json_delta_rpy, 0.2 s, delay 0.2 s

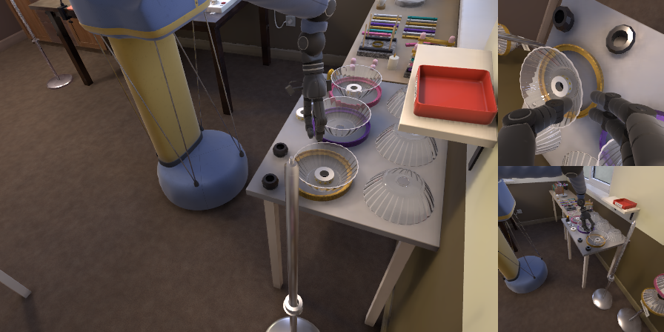R 815 -242 841, 26 -35 -90, -53 73 -44, 26, tips 0 -25 177, 15 24 178, -15 23 178. Base. Camera 1082 -972 1500, -42 56 -71, 85 51 -10

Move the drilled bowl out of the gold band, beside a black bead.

{"arm": {"position": {"x": 3.2, "y": -5.5, "z": -14.5}}}
